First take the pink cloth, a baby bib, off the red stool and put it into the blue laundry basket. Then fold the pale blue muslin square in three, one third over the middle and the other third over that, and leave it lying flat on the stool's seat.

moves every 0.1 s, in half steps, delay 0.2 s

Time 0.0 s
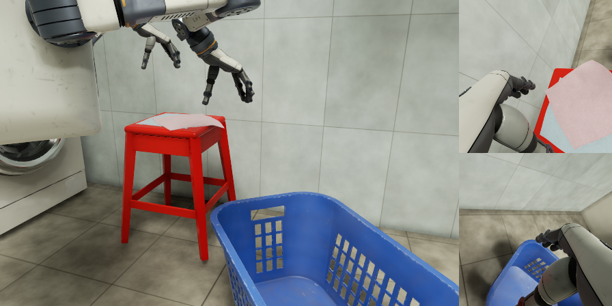C518 R497539486500600501591500542096t515488623i521606624m504606625r487607622l472604602e501481413 L440521555501600500410501457096t515512623i521394624m504394625r487393622l472396602e370515525

hold
Lm500502500
Li498500500m500519499r500511501l500502501
Li496500500m500544485r500542494l502524507
Li495500500m502556462r502564467l506554496
Li496500500m502543456r503553448l507562468
Lm502520467r502525452l504540454
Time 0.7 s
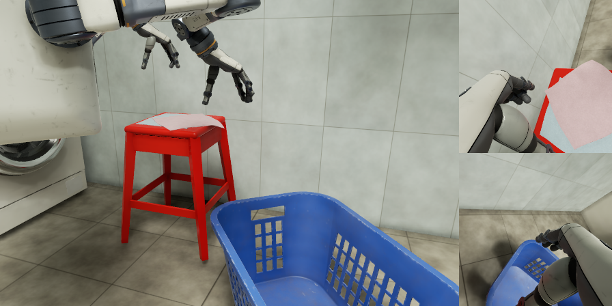C518 R497539486500600501591500542096t515488623i521606624m504606625r487607622l472604602e501481413 L440521555501600500410501457081t515512623i518394624m504437611r488435615l474421609e370515525

Lm501505486l502513464
Lm500501493
Lt500499501i500502501m500500495r500500497l501499493
R513486479 Lt500488501i500517501
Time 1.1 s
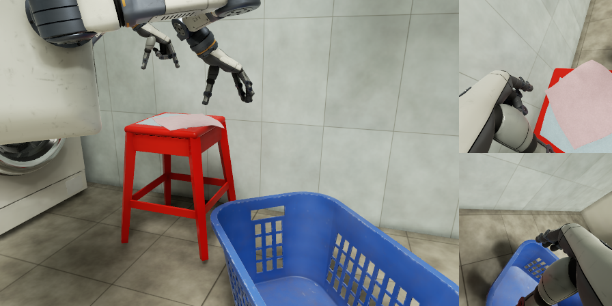C518 R497539486500600501591500542096t515488623i521606624m504606625r487607622l472604602e501481413 L440521555501600500410501457071t515512623i515395624m506457578r490460567l478461564e370515525

R533466445500498500500 Li500516501
R548452422 Lt500486501i500513500
R550448419 Li500511500
R549450420498498501500 Lt500495498i500513500
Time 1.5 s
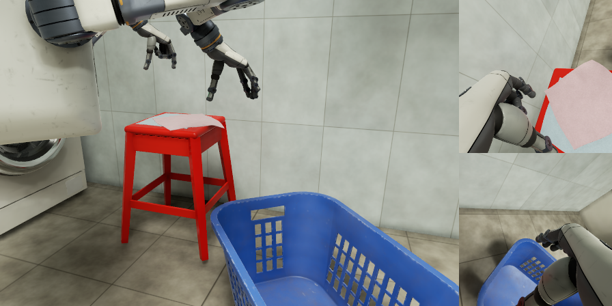C518 R503533475500600501590499543096t515488623i521606624m504606625r487607622l472604602e505477400 L440521555501600500410501457051t515499626i515411625m506457574r490460566l479460559e370515525

R549450420 Lt500491499i500512500
R550450419498498501500 Lt500489500i500505500
R549450420 Lt500488500i500502500
R549450420499496498500 Lt500496500i500506499
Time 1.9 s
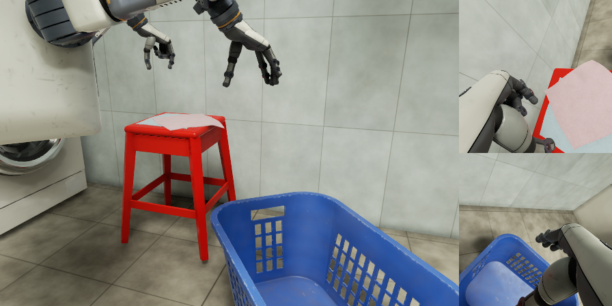C518 R514521457500600501590500544096t515488623i521606624m504606625r487607622l472604602e505474379 L440521555501600500410501457035t515490624i515424625m506457574r490460566l479460559e370515525

R549450420 Lt501486499i502518497m500500497r500500498l500500498
R543456430498498501500 Lt500499500i500502500m500500501r500500501l500501500
R533468449 Lt500488499i500508499m500500499r500500499l500500499
R521480468 Lt499503500i498490501m500500502r500500501l500500501
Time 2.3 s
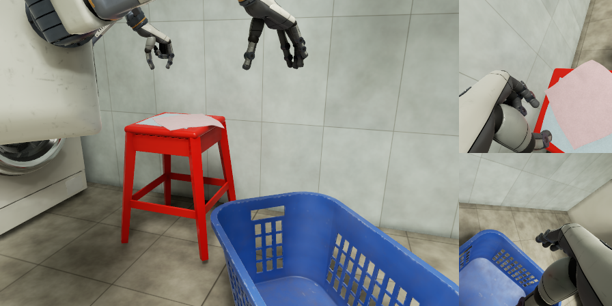C518 R524511440500600501589500546096t515488623i521606624m504606625r487607622l472604602e501474361 L440521555501600500410501457017t516478624i517435624m506457572r490460565l478461558e370515525

Li499493501
R502498499 Lr500500501
hold
hold
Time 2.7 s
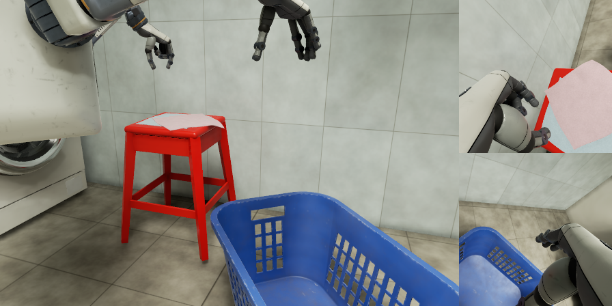C518 R526508436500600500589500546096t515488623i521606624m504606625r487607622l472604602e499474358 L440521555501600500410501457025t515481624i515426625m506457574r490460566l478461559e370515525

L500502500
L501508502498496501500
L502518503495490503500e507506501
L505530504493486504500e511516499
L507538505491480505500e514522497
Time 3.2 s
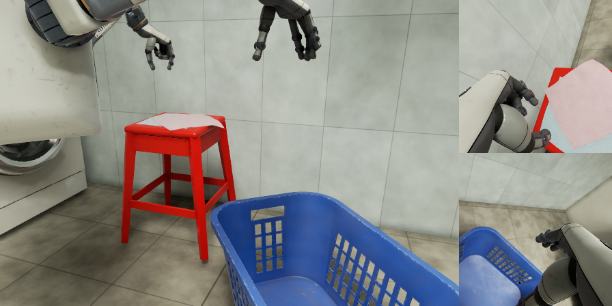C518 R526508436500600500589500546096t515488623i521606624m504606625r487607622l472604602e499474358 L440523555499600499411499454025t515481624i515425626m506457574r490460566l478461559e371516525

L512548505490476506500e519526496
L517556502490474506500e523528496
L521562497489470509500e528532496
L528564493492468509500e534532495
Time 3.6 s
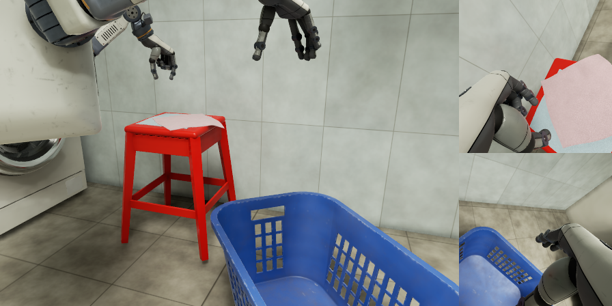C518 R526508436500600500589500546096t515488623i521606624m504606625r487607622l472604602e499474358 L442533556496599490421491440025t515481624i515425626m506457574r490460566l478461559e374521524

L538562490493470508500e538532494
L544558484495470507500e544532496
L549552481499470507500e547530494
L553546477505472504500e551528492
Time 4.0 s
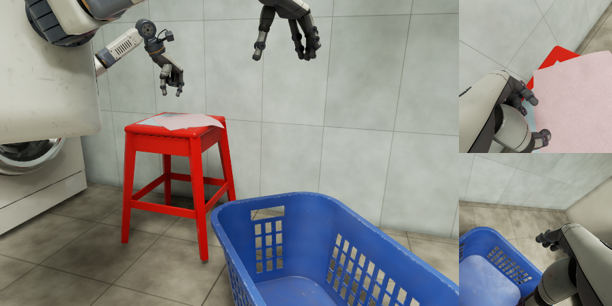C518 R526508436500600500589500546096t515488623i521606624m504606625r487607622l472604602e499474358 L450547553493598483438482423025t515481624i515425626m506457574r490460566l478461559e383528523

L559536474508476502500
L560526473510478501500
L559518474513480499500
L554512474514484497500e544510493
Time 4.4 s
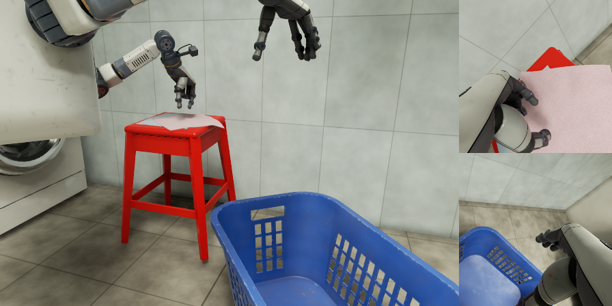C518 R526508436500600500589500546096t515488623i521606624m504606625r487607622l472604602e499474358 L463555548493599486455484412025t515481624i515425626m506457574r490460566l478461559e395534521

L548504475513488495500e537504497
L543498478512490493500e535504496
L536496482510492494500e529502495
L527496487509494495500e521500497
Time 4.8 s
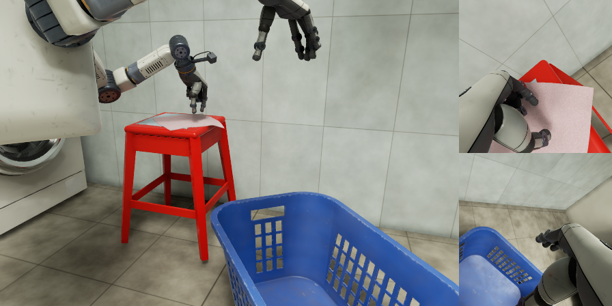C518 R526508436500600500589500546096t515488623i521606624m504606625r487607622l472604602e499474358 L474556543497600496465495407025t515481624i515425626m506457574r490460566l478461559e404535520

L516498491
L507500496502500499500
hold
hold
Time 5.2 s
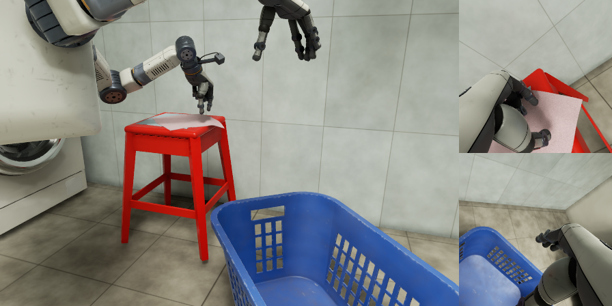C518 R526508436500600500589500546096t515488623i521606624m504606625r487607622l472604602e499474358 L478556541500600500467500406025t515481624i515425626m506457574r490460566l478461559e408535520

hold
L503530501
L504556502499500498500
L503552501
L502528499
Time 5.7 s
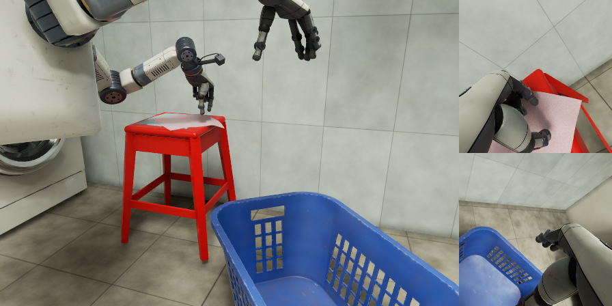C518 R526508436500600500589500546096t515488623i521606624m504606625r487607622l472604602e499474358 L479560541500600500467500406025t515481624i515425626m506457574r490460566l478461559e406537518

L502514499
L499516498i500499500
hold
Lt501500501i500498500
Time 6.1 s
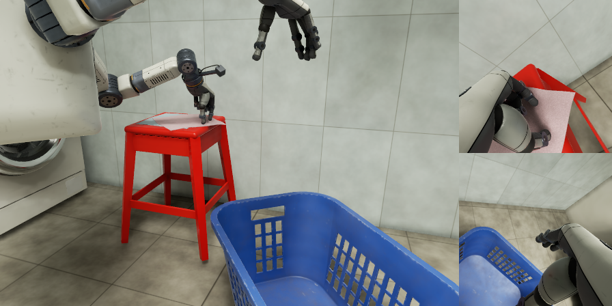C518 R526508436500600500589500546096t515488623i521606624m504606625r487607622l472604602e499474358 L479565541501600501467501406025t514482624i515426625m506457574r490460566l478461559e405538517

hold
hold
Lt502500501i500498501
L499512498t501495500i500504500
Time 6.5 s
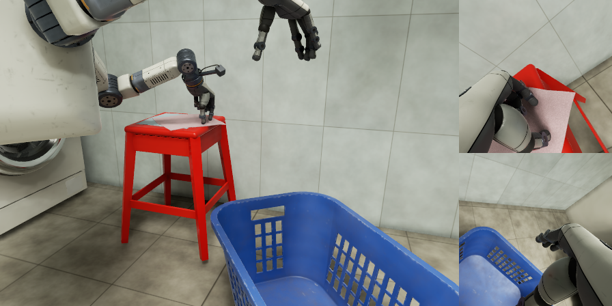C518 R526508436500600500589500546096t515488623i521606624m504606625r487607622l472604602e499474358 L479564541501600500467500406025t514482624i515426625m506457574r490460566l478461559e405538517

L498504497
L496502498t501494500i500505500
Lt500495500i500505500
R500500500 L500502500t500495500i500505500
L500502500t500495500i500505500
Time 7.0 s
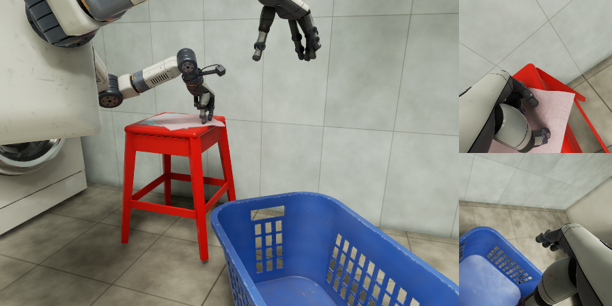C518 R526508436500600500589500546096t515488623i521606624m504606625r487607622l472604602e499474358 L479564541501600500467500406019t515477625i515429625m506457574r490460566l478461559e405538517

Lt500495500i500505500
Lt500495500i500505500
Lt500495500i500506500
Lt500495500i500506500
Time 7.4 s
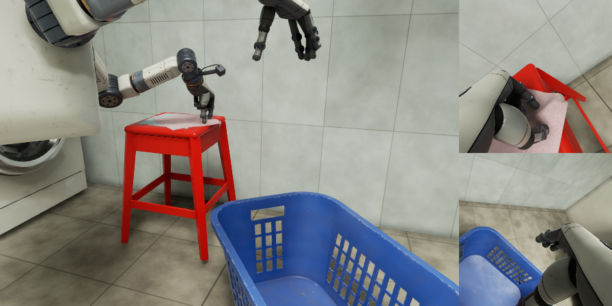C518 R526508436500600500589500546096t515488623i521606624m504606625r487607622l472604602e499474358 L479564541501600500467500406012t515472625i515433626m506457574r490460566l478461559e405538517

Lt500495500i500506500
Lt500495500i501506500
Lt500494500i501506500
Lt500494500i501507500
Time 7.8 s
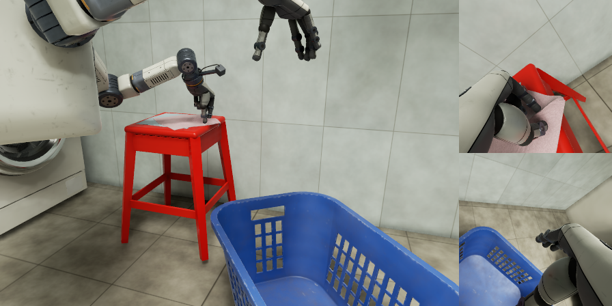C518 R526508436500600500589500546096t515488623i521606624m504606625r487607622l472604602e499474358 L479564541501600500467500406003t515467625i515440626m506457574r490460566l478461559e405538517

L500496500t500494500i501507500
L499484498t500494500i501507499
L503460498t500492499i501508498
L512436498t500492499i500504499
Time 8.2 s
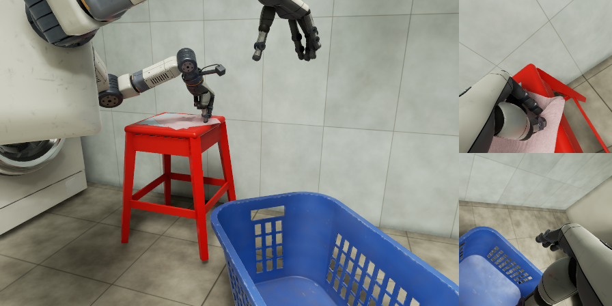C518 R526508436500600500589500546096t515488623i521606624m504606625r487607622l472604602e499474358 L479564541500600500467500406000t515462625i516445626m506457574r490460566l478461559e406538518

L521424493t502484494i503517494m500500499r500500499l501500499
L527422487t504471487i506530486m500500497r500500497l501500497
L533428481t505462479i508540477e560466509
L539428480m500500497r500500497e551440526
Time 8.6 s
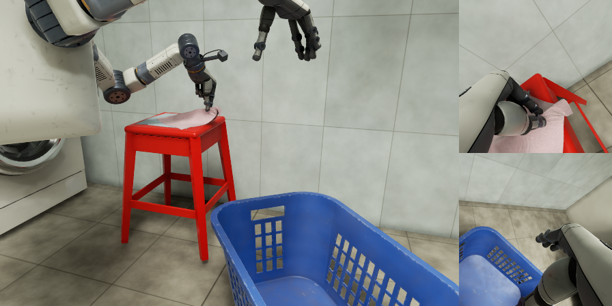C518 R526508436500600500589500546096t515488623i521606624m504606625r487607622l472604602e499474358 L482550540501600500467500406000t515461626i517446626m506457574r490460566l479461559e415533520

L538436481m500500497r500500497l501500498e536416539
L528448484i508538478m500500497l501499498e521422534
L517468490m500500497r500500497l501499498e514448520
L507488496m500500497r500500497l500500498
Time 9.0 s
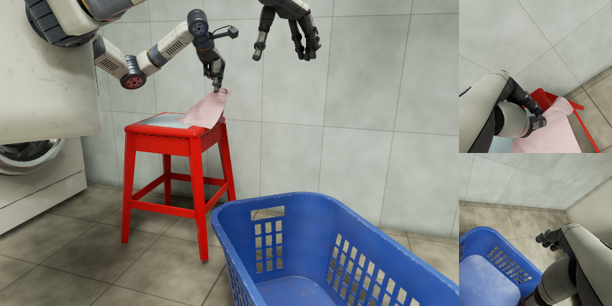C518 R526508436500600500589500546096t515488623i521606624m504606625r487607622l472604602e499474358 L490535535500600500467500406000t515461625i517447626m506457570r490460562l479461556e424518526

Lm500500497l500500498
Lm500500497r500499497l500500498
Lm500500497l500499498
hold
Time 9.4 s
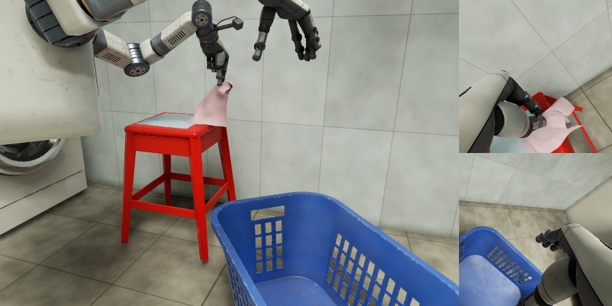C518 R526508436500600500589500546096t515488623i521606624m504606625r487607622l472604602e499474358 L491532534500600500467500406000t515461625i516447626m506457566r490460559l479460553e425516527

Lm500499498r500499499l500499499
L506502490500506500500r500499499l500499499
L517512465502520499500
L525522442502532496500r499498499
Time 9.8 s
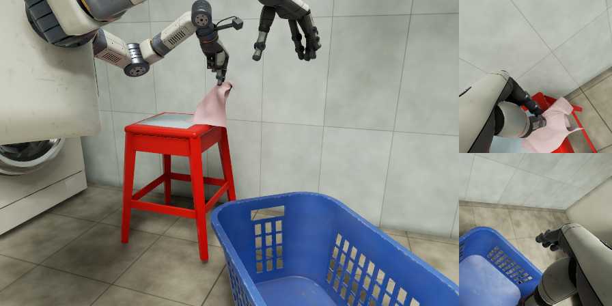C518 R526508436500600500589500546096t515488623i521606624m504606625r487607622l472604602e499474358 L492532534501600500467500406000t515461625i516447626m506456563r490459557l478459551e425516527

L527524434502534496500m500499500
L528524436502534496500
L528524436502536495500
L526524437502536495500
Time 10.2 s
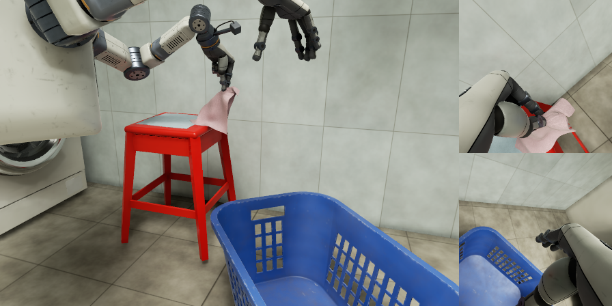C518 R526508436500600500589500546096t515488623i521606624m504606625r487607622l472604602e499474358 L497536522503600501446503416000t515461625i516447626m506455563r490457556l478458551e426520524

L526524437502534496500
L529522438502534496500e508510491
L528522436502536495500
L528524436502536495500
